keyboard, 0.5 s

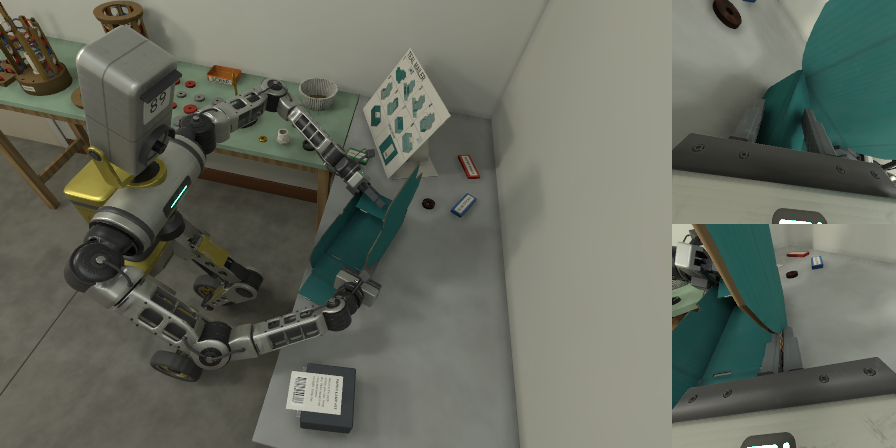R 161 852 524, 50 27 82, 86 -2 -51, 2. L 201 841 750, 74 41 -53, -20 -62 -76, 49. Base. Camera 907, 6 79 61, 100 -7 0

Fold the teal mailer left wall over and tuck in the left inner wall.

R> x2 L> d3 r14 s2 i12 e3 x6
